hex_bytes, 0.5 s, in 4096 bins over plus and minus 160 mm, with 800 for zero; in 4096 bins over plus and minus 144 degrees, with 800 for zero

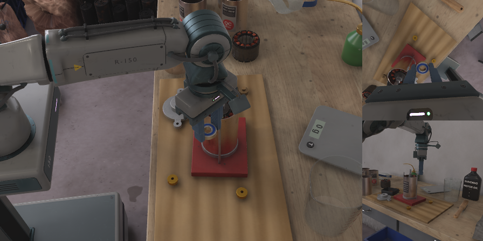R 12 654 530, 1 100 0, -75 0 -66, 33. Camera 868, -5 76 65, 100 6 0

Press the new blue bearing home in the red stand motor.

57C3E47467FC7FC6D7FF1
